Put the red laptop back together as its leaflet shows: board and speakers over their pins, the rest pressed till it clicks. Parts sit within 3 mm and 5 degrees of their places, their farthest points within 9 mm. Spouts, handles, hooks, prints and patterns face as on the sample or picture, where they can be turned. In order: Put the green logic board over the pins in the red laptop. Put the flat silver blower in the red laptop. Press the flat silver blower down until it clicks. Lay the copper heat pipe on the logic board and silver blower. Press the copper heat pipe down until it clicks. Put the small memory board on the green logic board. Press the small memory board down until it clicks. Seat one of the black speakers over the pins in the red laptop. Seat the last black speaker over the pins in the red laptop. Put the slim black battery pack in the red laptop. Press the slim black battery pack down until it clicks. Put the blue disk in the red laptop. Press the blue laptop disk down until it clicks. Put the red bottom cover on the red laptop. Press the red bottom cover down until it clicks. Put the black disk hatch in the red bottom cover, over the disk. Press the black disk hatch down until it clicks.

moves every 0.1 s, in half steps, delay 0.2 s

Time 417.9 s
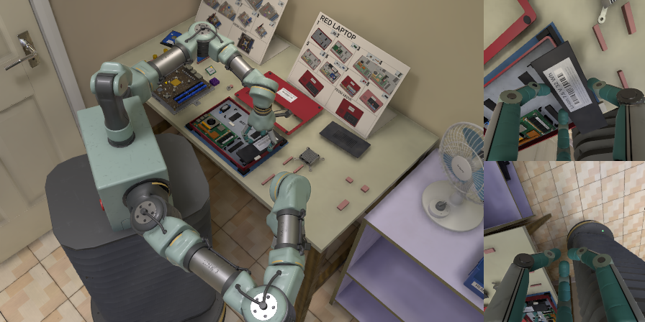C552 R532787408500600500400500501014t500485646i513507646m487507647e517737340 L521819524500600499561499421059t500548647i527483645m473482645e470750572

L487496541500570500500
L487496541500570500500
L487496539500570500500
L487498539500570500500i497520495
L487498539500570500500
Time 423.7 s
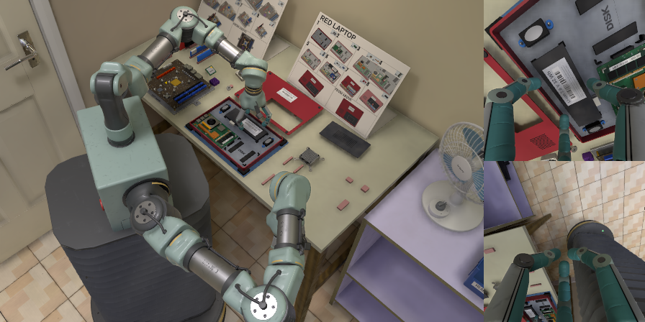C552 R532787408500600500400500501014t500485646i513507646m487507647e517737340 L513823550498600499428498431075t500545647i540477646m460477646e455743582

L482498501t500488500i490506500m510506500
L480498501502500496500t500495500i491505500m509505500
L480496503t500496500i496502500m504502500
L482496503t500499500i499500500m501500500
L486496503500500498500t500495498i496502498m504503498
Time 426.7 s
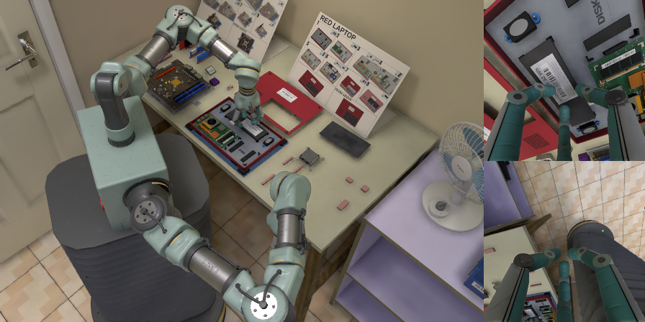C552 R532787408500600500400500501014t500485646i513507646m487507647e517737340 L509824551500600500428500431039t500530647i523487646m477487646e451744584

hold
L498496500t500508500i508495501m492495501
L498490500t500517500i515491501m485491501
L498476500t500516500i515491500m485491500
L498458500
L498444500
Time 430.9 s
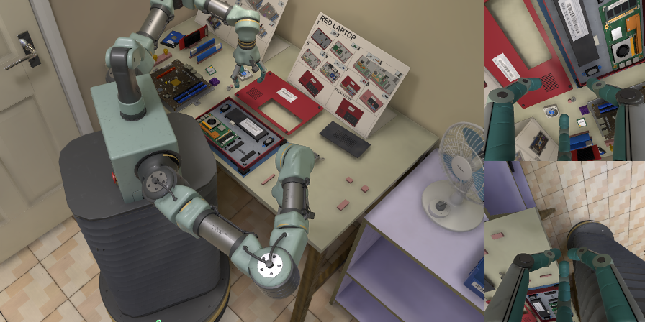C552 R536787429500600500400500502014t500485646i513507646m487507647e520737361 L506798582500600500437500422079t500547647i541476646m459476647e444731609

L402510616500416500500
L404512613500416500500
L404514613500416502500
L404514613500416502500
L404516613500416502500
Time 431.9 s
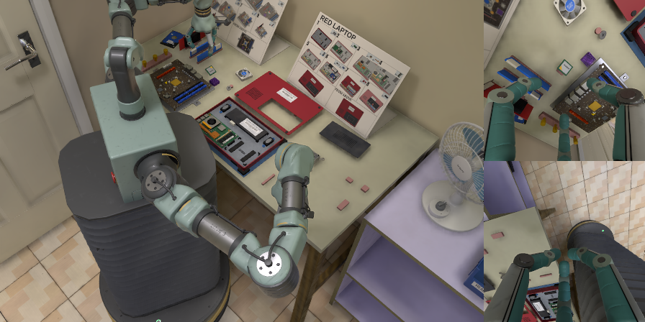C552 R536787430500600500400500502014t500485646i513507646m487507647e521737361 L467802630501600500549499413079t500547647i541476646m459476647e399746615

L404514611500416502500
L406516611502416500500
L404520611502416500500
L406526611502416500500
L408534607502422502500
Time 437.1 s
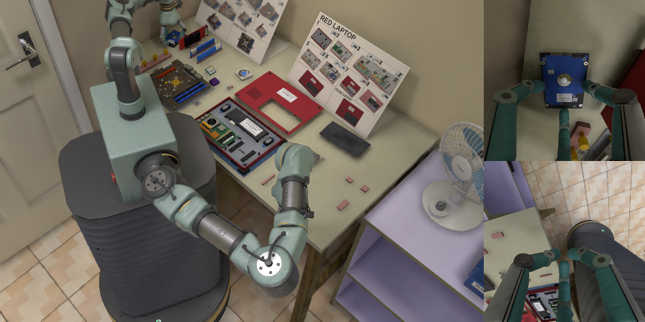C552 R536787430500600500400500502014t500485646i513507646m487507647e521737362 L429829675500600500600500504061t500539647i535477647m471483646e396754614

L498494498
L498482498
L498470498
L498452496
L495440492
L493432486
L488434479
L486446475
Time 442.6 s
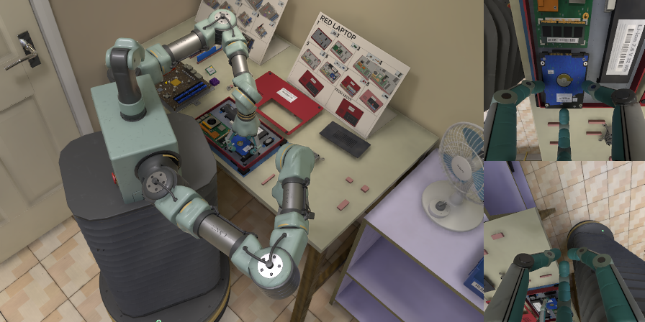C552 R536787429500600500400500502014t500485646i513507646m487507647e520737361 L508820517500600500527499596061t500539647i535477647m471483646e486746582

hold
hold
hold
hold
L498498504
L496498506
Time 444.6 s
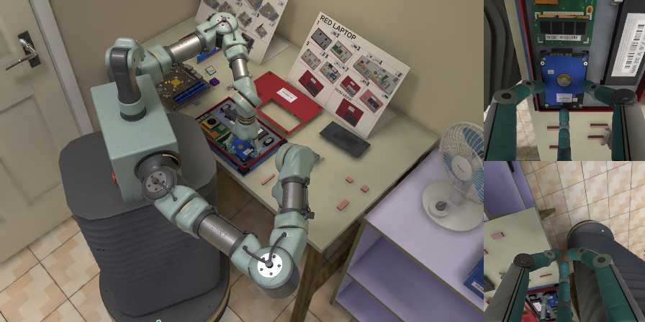C552 R536787429500600500400500502014t500485646i513507646m487507647e521737361 L508824517501600500527500596061t500539647i535477647m471483646e487748582

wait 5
Lt500492499i494507499m503502499
L498498500500500500500t500498499i498504499m498499499
Lt500504500i503501500m492495500
Lt500507500i505500500m489494501
Lt500507500i505500500
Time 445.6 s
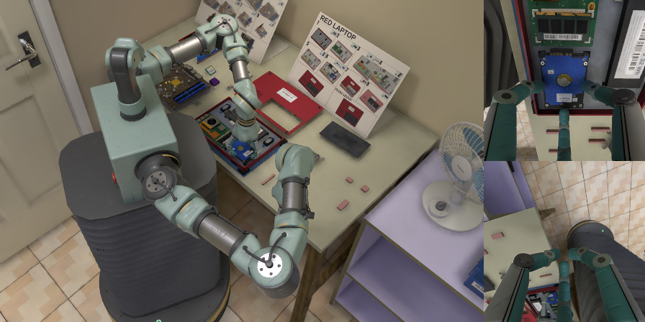C552 R536787429500600500400500502014t500485646i513507646m487507647e521737361 L508825517501600500527500596061t500539647i535477647m471483646e487750581

Lt500504500i503499500
Lm494497500
Lm494497500
Lm493497500
Lm493496501
L498498500m493496501
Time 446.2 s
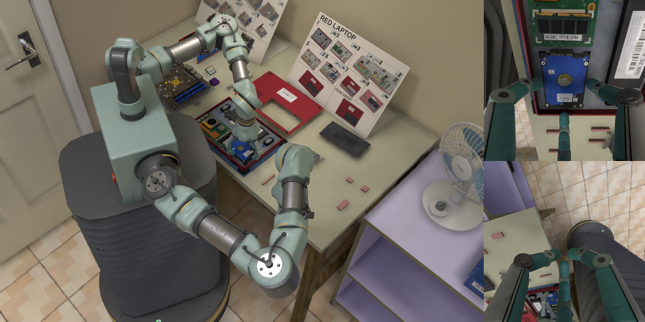C552 R536787429500600500400500502014t500485646i513507646m487507647e521737361 L508825517500600500527500596074t500546647i540477647m463479646e487750581

L498494500m492496501
L498490500
L498488500m492496501
L498490500
Lm501500500
Lm504502500
hold
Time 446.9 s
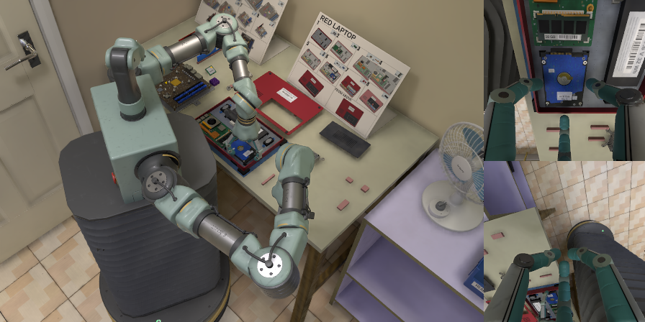C552 R536787429500600500400500502014t500485646i513507646m487507647e520737361 L508824517501600500527500596080t500546647i540477647m455475647e487749581

Lm503502500
hold
hold
L496498502t500491500i493504500m507504500
L492498507t500488500i490506500m511506500
L485498513t500498499i497502499m503502499
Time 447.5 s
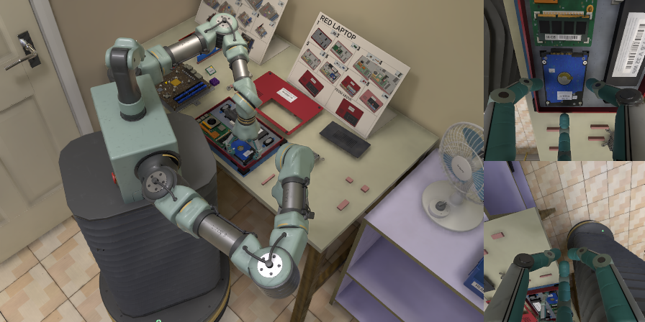C552 R536787429500600500400500502014t500485646i513507646m487507647e521737361 L508824517500600500527500596076t500546647i540477647m460477647e487749581

L481496517t500490497i486508496m514508496
L481496515t500499500i499501500m502501500
L485498513t500489498i489506498m512507497
L490498507500500502500t500500501i502499502m498499501
Lt500495499i494503499m506503498
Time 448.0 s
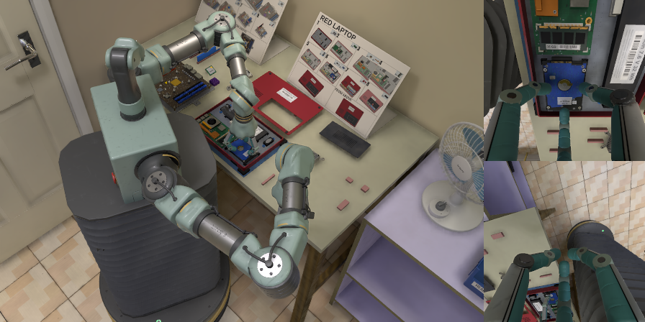C552 R536787429500600500400500502014t500485646i513507646m487507647e521737361 L506823519501600500527500596050t500534646i528484645m472484646e485749584

Lt500503502i504498502m495497502
Lt500503501
hold
hold
L496506502t500502500i503498500m498499500
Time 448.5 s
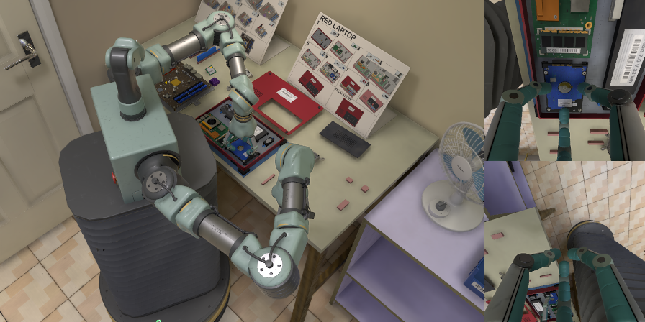C552 R536787429500600500400500502014t500485646i513507646m487507647e521737361 L505823519499600500527500596049t500533647i528484647m472484647e485749584

L496512502m498499500
L496520502
L498522500
L498526500
L498532502
L498534502m499499501
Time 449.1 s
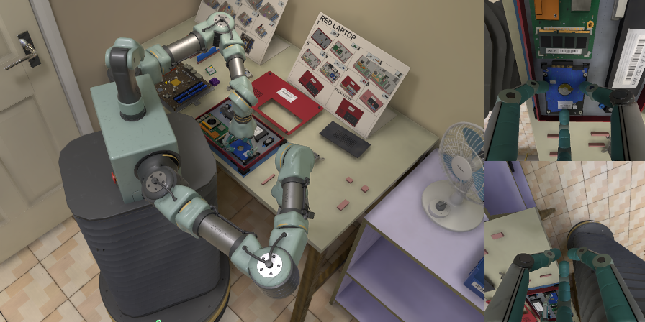C552 R536787429500600500400500502014t500485646i513507646m487507647e521737361 L505825519500600500527500596055t500536647i531483646m470483646e485750585

hold
hold
Lt500497500i495501500m504502500
L498522502t500493499i491504499m509505499
L498512502t500492498i489505498m510506498
L498500502t500491498m511506498
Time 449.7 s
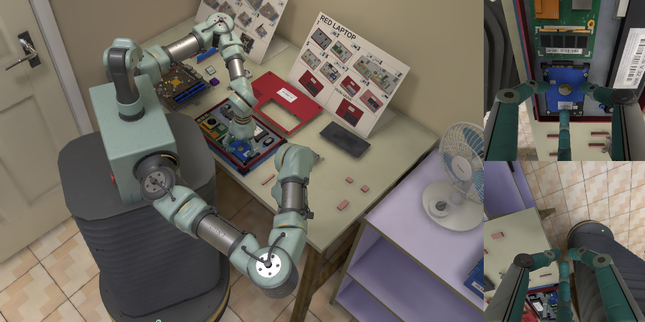C552 R536787429500600500400500502014t500485646i513507646m487507647e521737362 L505826519500600500527500596055t500536646i532483645m470483645e485751584

L494490504m509506498
L492486503t500498500i500500501m502502500
L494486500t500507502i509495503m490495503
Lm490494503
hold
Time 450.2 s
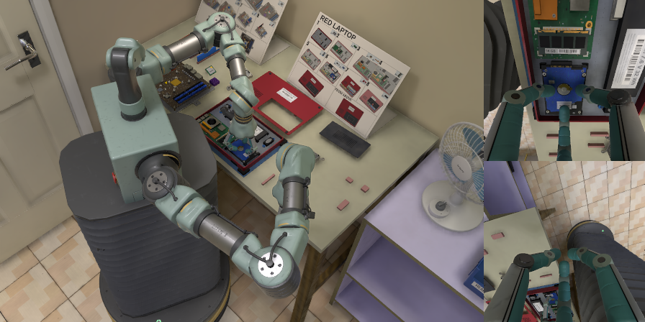C552 R536787429500600500400500502014t500485646i513507646m487507647e521737362 L505825520499600500527500596037t500529644i523487644m478488644e485750585

Lt500502501
hold
hold
L498492500t500504500i504498500m496498500
L498484504t500513500i511493500m489494500
L504472524t500520500i518490500m482490500
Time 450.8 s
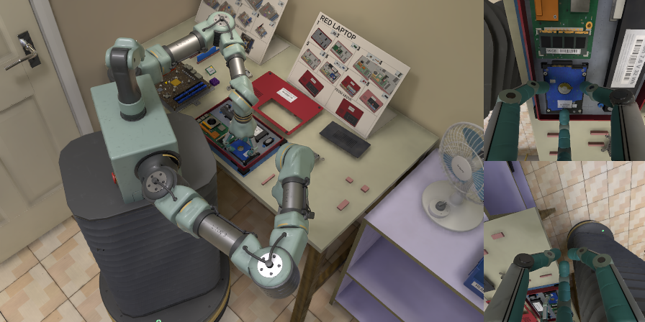C552 R536787429500600500400500502014t500485646i513507646m487507647e521737361 L505824520499600500527500596055t500536647i531482646m469482646e485750585

L512462547500504500500t500524500i522487500m478487500
L524464582500514500500t500523500i524486500m476486500e448462552
L534472610500524500500t500521500i521488500m479488500e438462555
L540482629500530500500i514492499m486492499e428470561
L540490637500534500500t500508499e430480555
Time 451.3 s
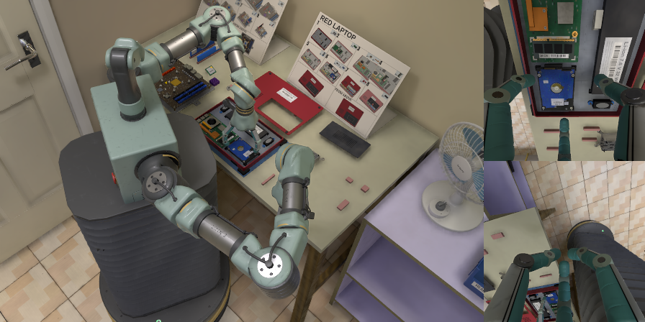C552 R536787429500600500400500502014t500485646i513507646m487507647e521737361 L507819526499600500529500596111t500563647i555468647m445468647e481745589

L540490637500534498500t500506500e435482547
L540494637500534498500t500504500
L542494637500534498500t500501500
L542494637500536500500
L542494639502536500500
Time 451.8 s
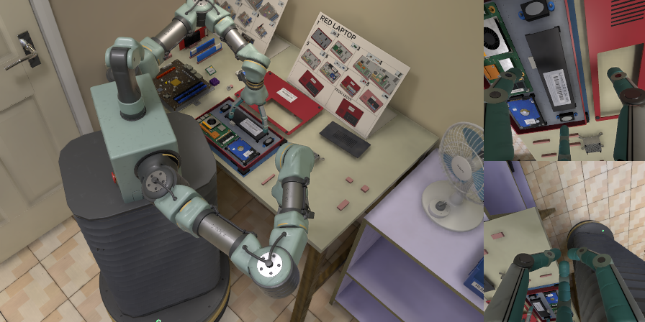C552 R536787429500600500400500502014t500485646i513507646m487507647e520737361 L516817553500600500550500587142t500581647i568460646m431461646e466740600

L542492637502536500500
L540494637502534500500
L540494631500534500500
L535494620500530498500
L529494598500524498500
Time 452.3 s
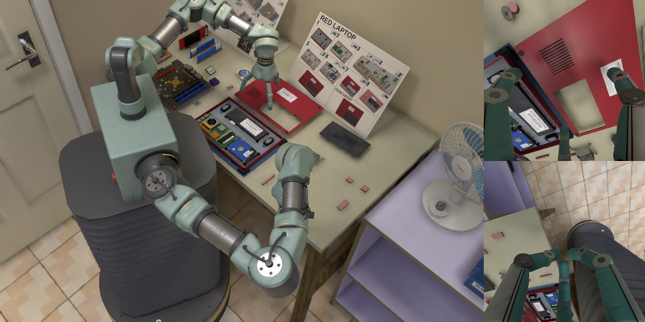C552 R536787429500600500400500502014t500485646i513507646m487507647e520737361 L525816582499600500570501572142t500580647i568460646m431461646e461739603

L519496569
L511496541
hold
hold
hold
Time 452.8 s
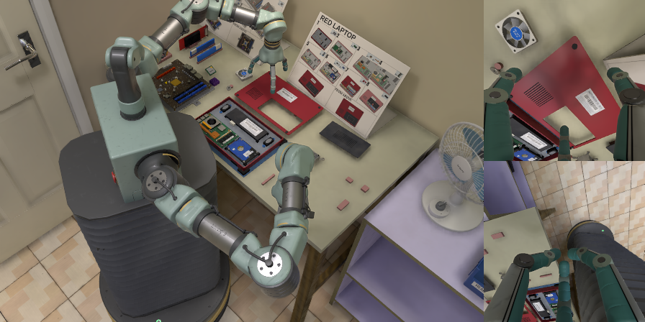C552 R536787429500600500400500502014t500485646i513507646m487507647e520737361 L531816601500600499580501560142t500580647i568460646m431461646e462741602

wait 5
L498496498
hold
hold
L498500498
L498504498
L498514498
L498524498
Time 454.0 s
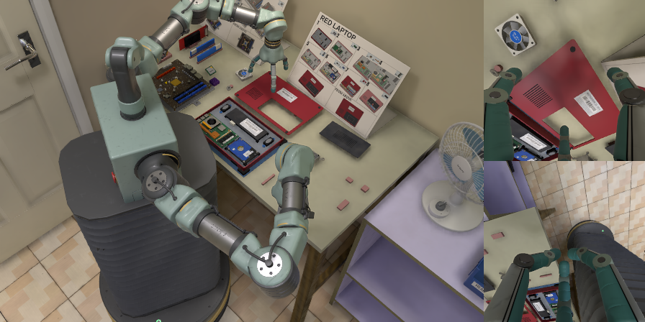C552 R536787429500600500400500502014t500485646i513507646m487507647e520737361 L532816602500600500580500560142t500580647i568460646m431461646e462741602

L498534498
L498542498
L498542498
L496536498
L496524500
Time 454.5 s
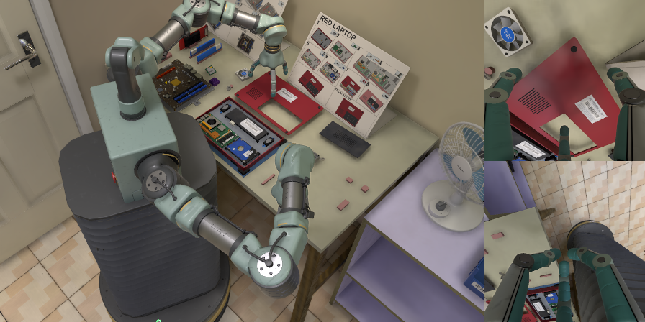C552 R536787429500600500400500502014t500485646i513507646m487507647e520737361 L532822601500600500580500560142t500580647i568460646m431461646e463744602

L498514500
hold
hold
hold
hold
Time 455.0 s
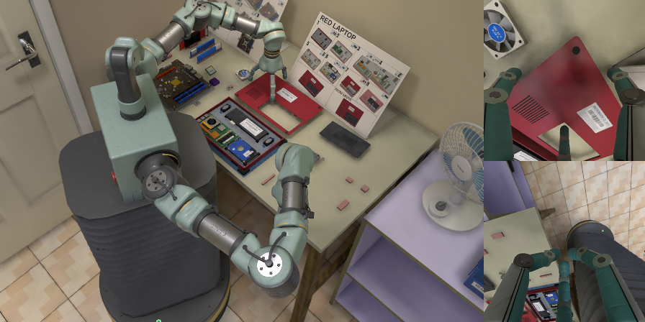C552 R536787429500600500400500502014t500485646i513507646m487507647e520737361 L532827601500600500580500560142t500580647i568460646m431461646e464747602

hold
Lt500491500i492505500m508504500
L496498500t500488500i489506500m511506500
Lt500489500i490506500m510506500
Lt500498500i499500500m501500500
Lt500500501i494504502m506504502
Lt500495501i490506502m510506502
Lt500493501i488507501m512507501
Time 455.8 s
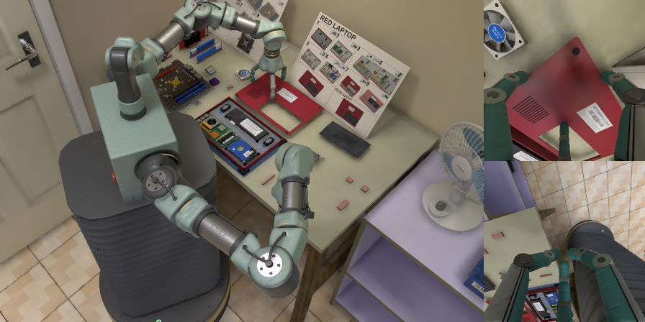C552 R536787429500600500400500502014t500485646i513507646m487507647e520737361 L532826602500600500580500560123t500570647i560465646m440465646e464747602

Lt500492501i488507501m512507501
Lt500493501i488506501m513507501
Lt500493501i486506501m514507501
hold
L498502500500500500500
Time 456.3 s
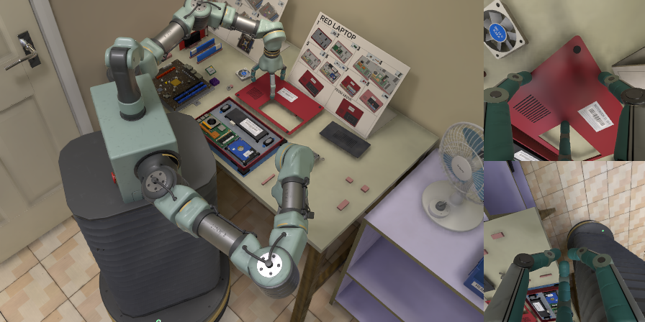C552 R536787429500600500400500502014t500485646i513507646m487507647e520737361 L532826601500600500580500560115t500566648i557469647m442468647e464747602

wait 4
L498496500
L496490498
L485474489
L470460472
L446458446
L424464423
L409478407
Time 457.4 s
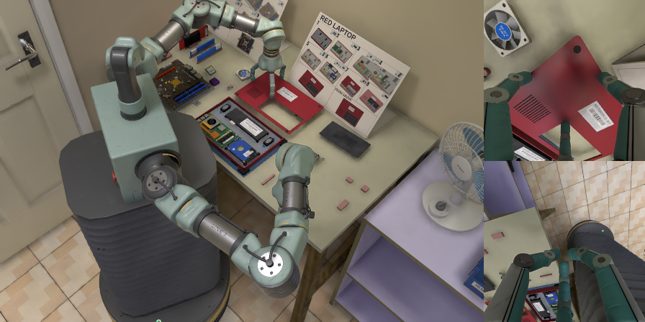C552 R536787430500600500400500502014t500485646i513507646m487507647e520737361 L530824600500600500580500560114t500565648i557469647m442469647e462745603

L402488399
L400494395e457490517
L398498395498502500500e465492513
L400498397
L402498401
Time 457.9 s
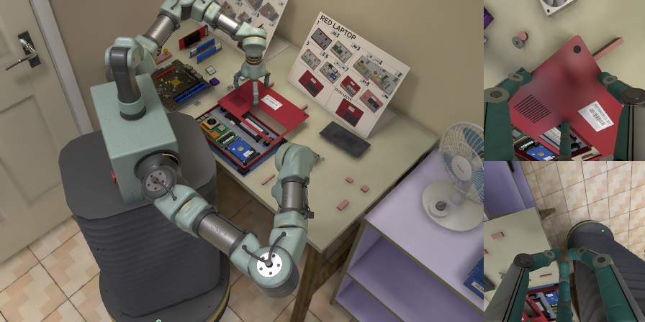C552 R536787429500600500400500502014t500485646i513507646m487507647e520737361 L513819582500600501580499560114t500565648i557469647m442469647e450741609

L415498414
L431498429
L452498451
L470498470
hold
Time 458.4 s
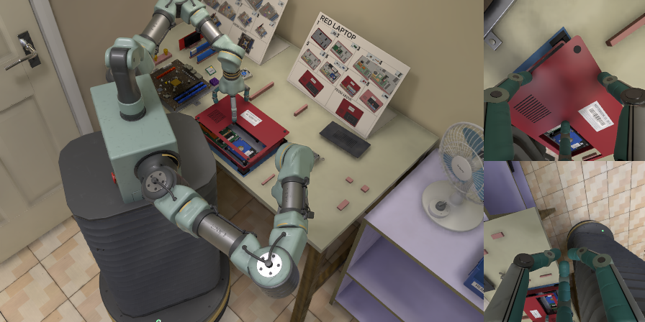C552 R536787429500600500400500502014t500485646i513507646m487507647e521737361 L494819563501600500580499560114t500565648i557469647m442469647e446740610

hold
hold
hold
L498498500
hold
hold
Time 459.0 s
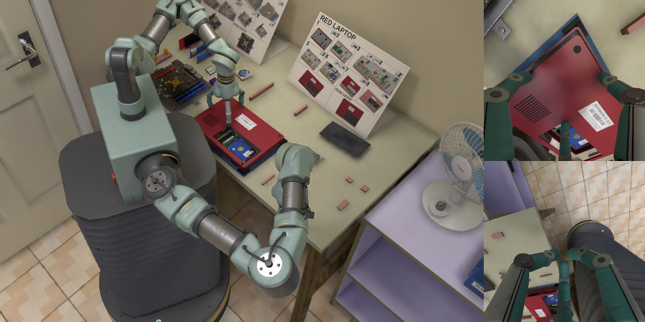C552 R536787429500600500400500502014t500485646i513507646m487507647e521737361 L491819559500600500580500560114t500565648i557469647m442469647e446741610

hold
L498500502
L499500508
L497504514
L497508516
L497516516
L499518510
L498518506
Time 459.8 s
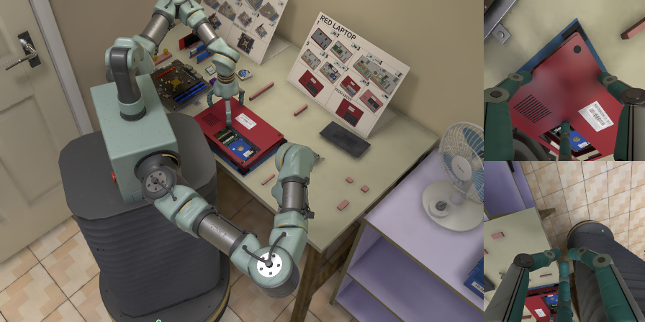C552 R536787429500600500400500502014t500485646i513507646m487507647e521737361 L491821561500600500580500560114t500565648i557469647m442469647e445741611

L498512500500502498500
L498508500
hold
hold
hold
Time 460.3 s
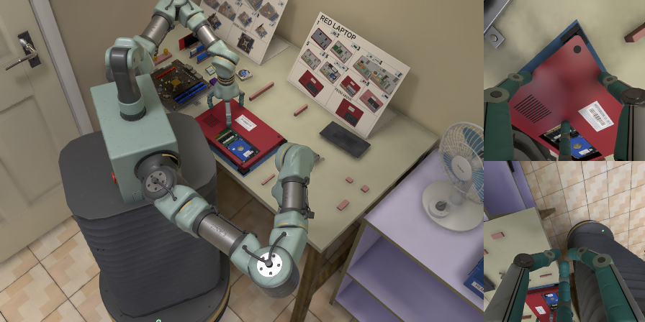C552 R536787429500600500400500502014t500485646i513507646m487507647e521737361 L491824562501600500581500559114t500565648i556469647m442469647e445743611

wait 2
Lt500496500i489505501m513505501
Lt500501500i497500501m505500501
Lt500508499i506495500m496495500
Lt500509499i509493499m493493499
L498500500500500500500t500510499i510492499m491493499
Lt500504499i508494498m495496499
Li502498500m498499500
Li499501500
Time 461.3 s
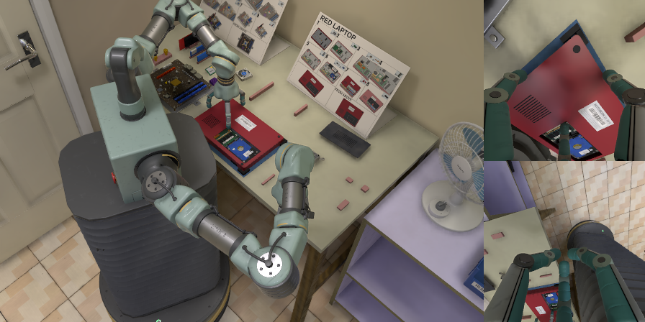C552 R536787429500600500400500502014t500485646i513507646m487507647e521737361 L491824562500600500581500559132t500575647i564463647m436463647e445744611

hold
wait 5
L498496498
L498492498
L498488498
L498486500
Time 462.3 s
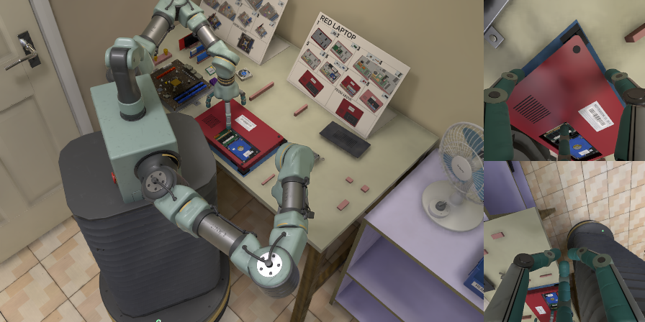C552 R536787429500600500400500502014t500485646i513507646m487507647e521737361 L491824562500600500581500559135t500576646i565462647m434462647e445744611

L498488500
hold
hold
hold
hold
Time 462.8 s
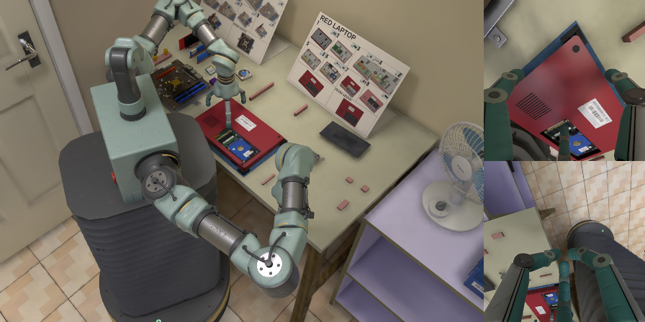C552 R536787429500600500400500502014t500485646i513507646m487507647e521737361 L491822562500600500581500559135t500576646i565462647m434462647e444743611

hold
L498498498500498500500t500498501i498501501m502501501
L500498494500494500500t500492502i491505502m509505502
L505498486500484500500t500497501i497502501m503502501
L510498475500476500500t500493501i490505502m510505502
L515498465500464500500t500501500i500500499m500500499
L519496456500458500500t500496501i493504501m507504501
L521496452500452500500t500504499i506496498m494497498e555506478
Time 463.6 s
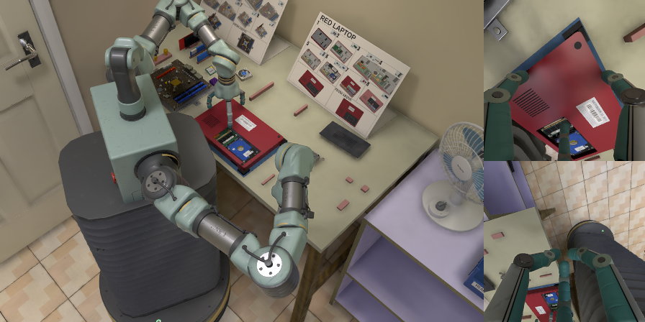C552 R536787429500600500400500502014t500485646i513507646m487507647e521737361 L492822560500600500576500565122t500570648i559466648m440465648e446743610

L520498450500452500500e556506476
L523498452500452500500i507496498
L521500452500452500500
L519498458500456500500
L515498463500462500500
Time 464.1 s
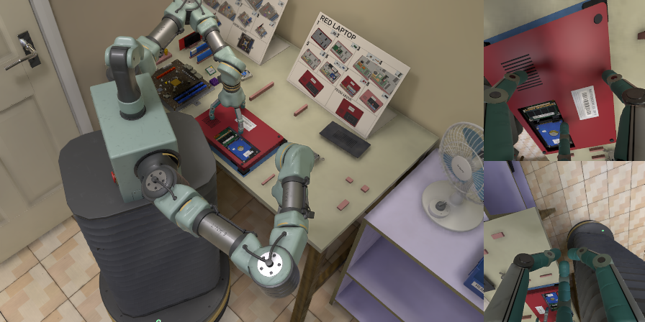C552 R536787429500600500400500502014t500485646i513507646m487507647e521737361 L496822551500600500552500585128t500572647i562464647m438464647e457744606

L510498473500474500500
L505498484500484500500
hold
hold
hold
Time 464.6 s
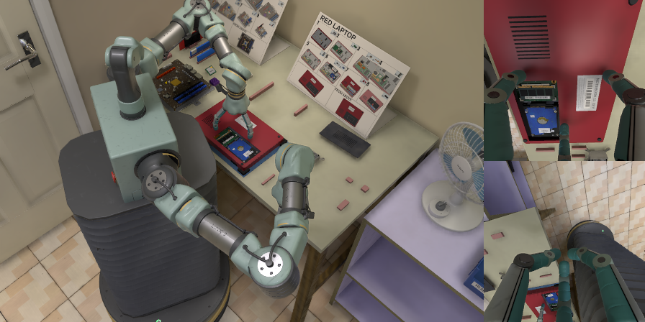C552 R536787429500600500400500502014t500485646i513507646m487507647e521737361 L500822544500600500529500596130t500573647i563463647m437464647e464747602

L498504500t500502500i502499500m498499500
L498510500
L498518500
L498522500
L498524500
